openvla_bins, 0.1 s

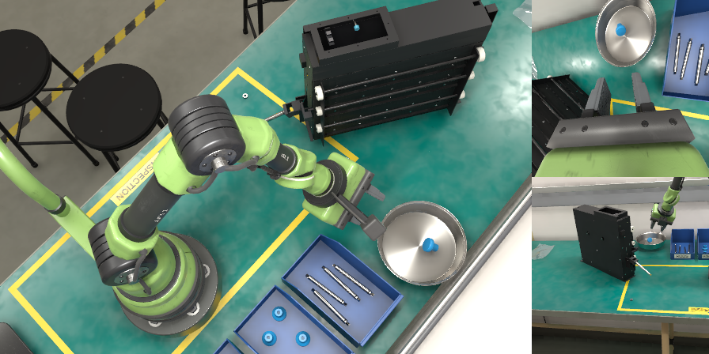R 155 44 858, 65 31 69, -49 87 6, 36. Camera 974, -9 -37 -93

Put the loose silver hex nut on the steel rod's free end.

114 119 130 148 134 141 97
